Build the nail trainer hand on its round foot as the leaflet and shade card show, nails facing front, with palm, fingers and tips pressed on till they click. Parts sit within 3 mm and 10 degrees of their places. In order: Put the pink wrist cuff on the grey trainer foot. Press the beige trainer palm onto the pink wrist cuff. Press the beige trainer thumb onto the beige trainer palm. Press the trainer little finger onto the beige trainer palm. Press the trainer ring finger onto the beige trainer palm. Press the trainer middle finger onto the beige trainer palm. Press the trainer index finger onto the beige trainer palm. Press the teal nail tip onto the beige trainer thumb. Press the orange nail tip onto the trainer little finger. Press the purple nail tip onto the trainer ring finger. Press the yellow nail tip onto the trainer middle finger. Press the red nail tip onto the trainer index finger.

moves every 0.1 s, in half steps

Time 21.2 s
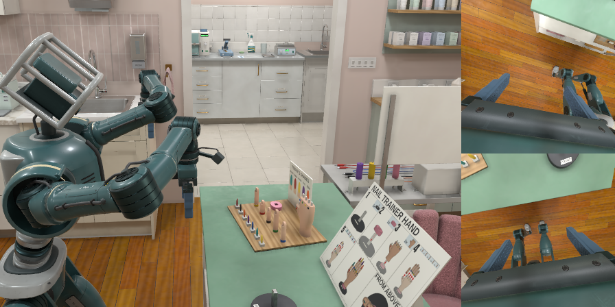C520 R472635525500600500516500401110e455591453 L424629677501600499515499401110e446586607

hold
R500496500 L500496500
R500484500e500484500 L500482500e500482500
R500466500e500466500 L500466500e500466500
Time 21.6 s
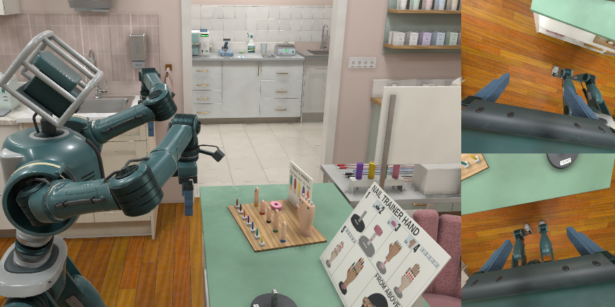C520 R472632525499600500516500401110e455589453 L425626678501600500515499401110e445584607

R500454500e500456500 L500456500e500458500
R500450500e500456502 L500452500e498456500
R500456500e500458500 L500456500e498458500
R500462500e500462500 L500460500e500462500
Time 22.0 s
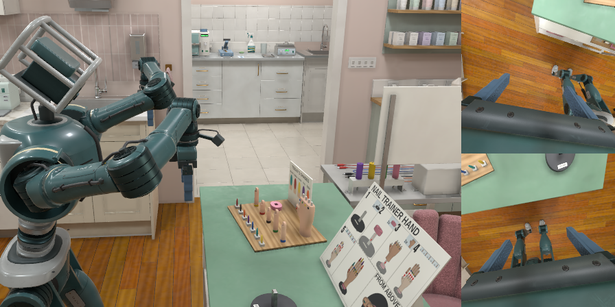C520 R472623525500600500516500401110e455580453 L425617678501600500515499401110e445574607

R500462500e500462500 L500460500e500462500
R500460500e500462500 L500460500e500460500
R500462500e500460500 L500462500e500460500
R500470500e500462498 L500470500e502464500
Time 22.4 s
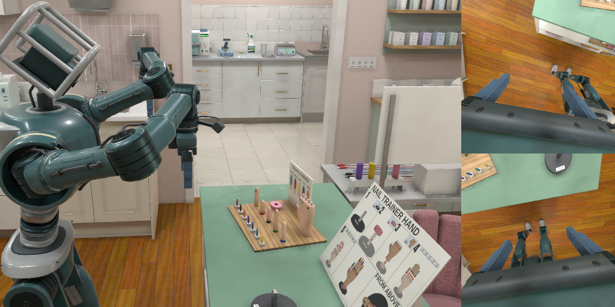C520 R472614525500600500516500401110e455571453 L425608678501600500515499401110e445566607

R500484500e500476498 L500486500e502478500
hold
hold
L500498500
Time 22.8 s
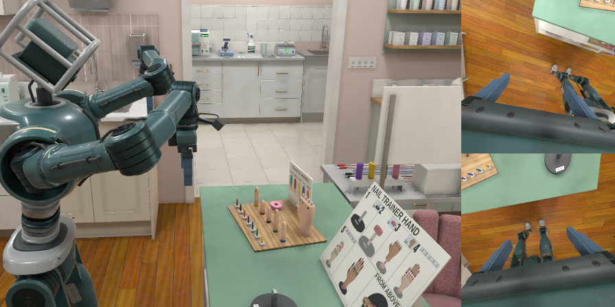C520 R472612525499600500516500401110e455568453 L425607678501600499515499401110e445563607

hold
hold
B501501501
B503505503
B507509506
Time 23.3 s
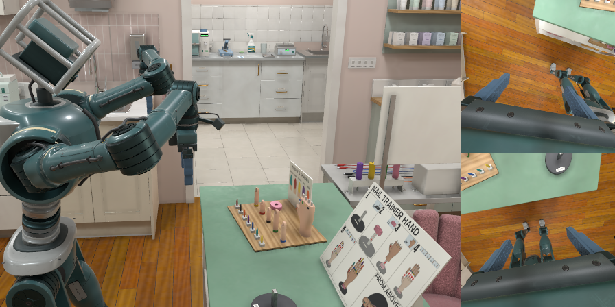C520 R473612526500600500517500401110e456568454 L424606678501600500515500401110e446563608

B510513509
B512517512
B515522515
B518525517
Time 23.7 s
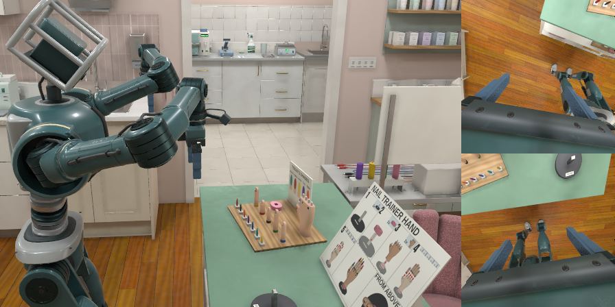C520 R477612535500600500520500402110e463568465 L424606686501600500518500402110e447563619

B520527519
B521530521
B523533522
B525535523
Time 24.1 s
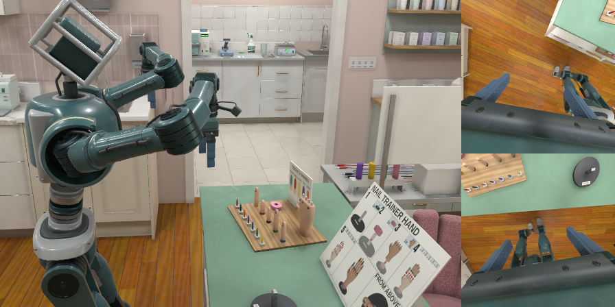C520 R485612559500600500526500404110e475568486 L421606706501600500525500403110e450563638

B525536525
B526537526
B527538526
B527538525
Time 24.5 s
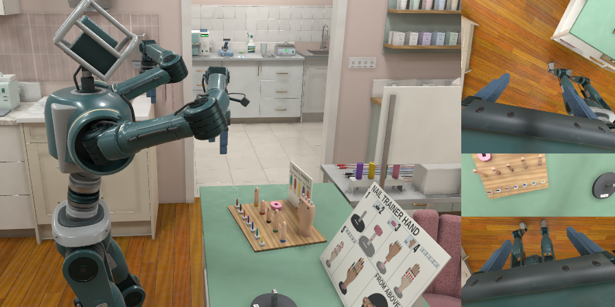C520 R492612586500600500534500406110e488568512 L417606728501600500533499405110e451563662

B526538526
B525537525
B524535524
B524533523
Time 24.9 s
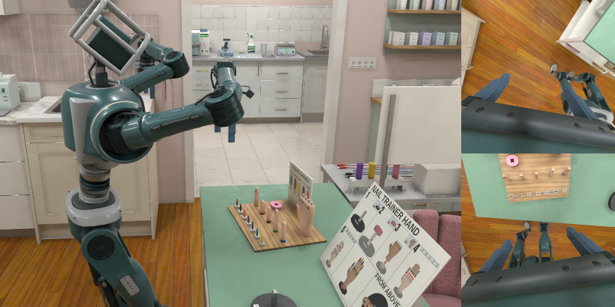C520 R496612614500600500541500409110e498568540 L411607749501600500540499408110e450563686

B522531521
B520528519
B518525517
B515521515
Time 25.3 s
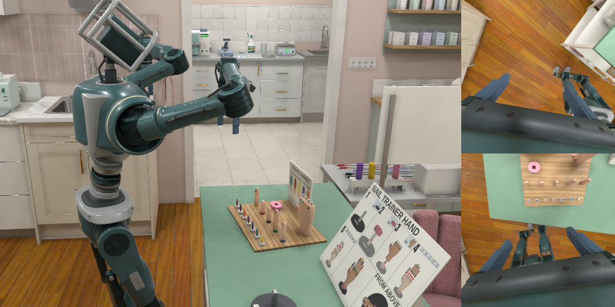C520 R499612633500600500546500411110e505568561 L406607764501600500545499411110e448563705

B513518512
B510514510
B507510507
B504505504
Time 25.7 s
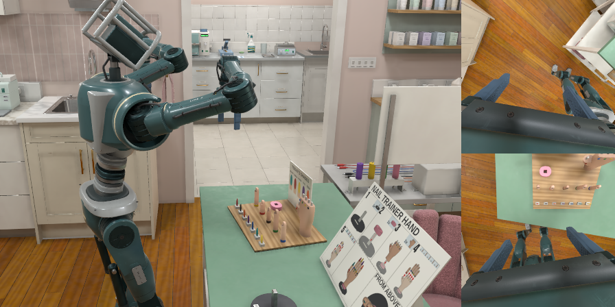C520 R500612646500600500549500413110e508568573 L402607773501600500548499412110e446563714

hold
hold
hold
hold
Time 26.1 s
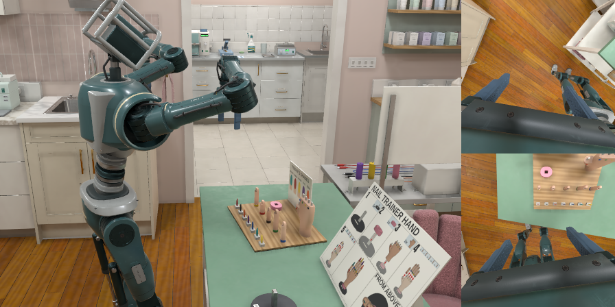C520 R500612647500600500549500413110e509568573 L402606773501600500548499412110e446563715

hold
hold
hold
E495500
E475502
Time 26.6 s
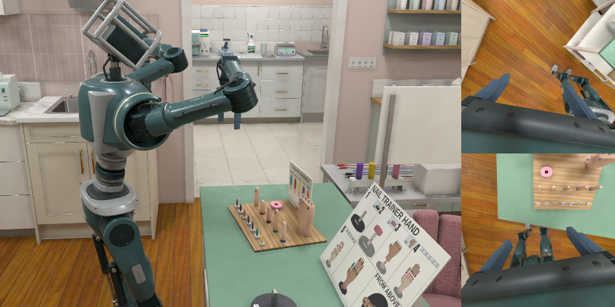C520 R500612647500600500549500413110e509568573 L402606774501600500548499412110e446563715

E443506
E409509
E385511
E374512
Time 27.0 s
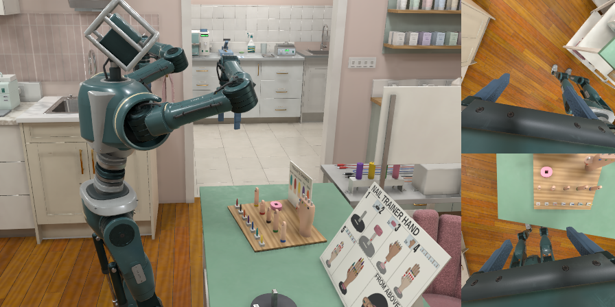C520 R500612647500600500549500413110e509568573 L402606774501600500548499412110e446563715

E381511
E402509
E437506
hold
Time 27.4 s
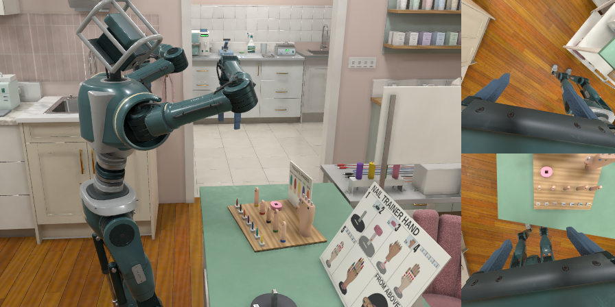C520 R500612647500600500549500413110e509568573 L402606774501600500548499412110e446563715

hold
hold
hold
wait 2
R502486499500504500500
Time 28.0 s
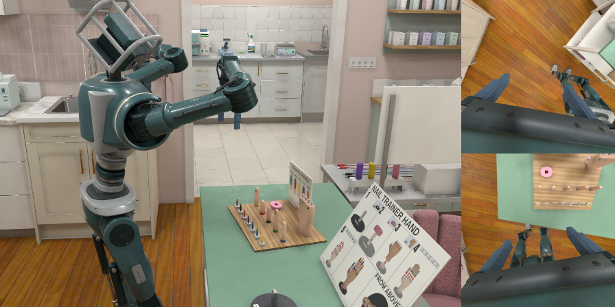C520 R500612647500600500549500413110e509568573 L402606774501600500548499412110e446563715

R506476500500508500500
R513482500500514500500
R519496500500522500500
R525510500500528500500
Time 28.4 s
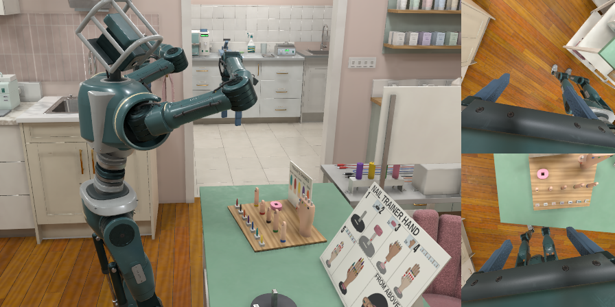C520 R502609647500600500540500408110e508567573 L402606774501600500548499412110e446563715

R530522501500532500460
R532528502500536500460
R532532502500538500460
R532534500500536500467
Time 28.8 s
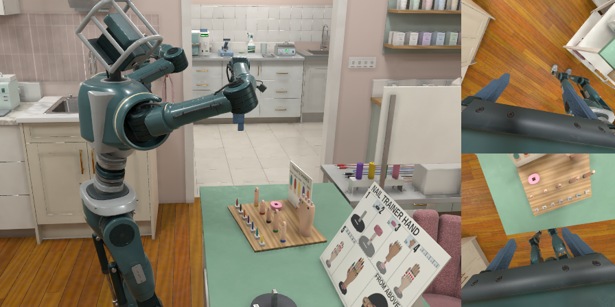C520 R508613647499600500517500402092e509569573 L402606774501600500548499412110e446563715

R530534501499536498500
R532532502501536497500e502506499
R532532502502536499500e501506497
R532530500500536500500
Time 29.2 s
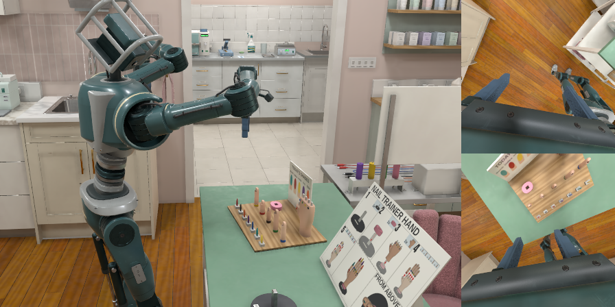C520 R516622647500600500486500401064e510572573 L402606774501600500548499412110e446563715

R532528500500536500500
R530524502500536500500
R530522501500536500500
R532522500499536498500
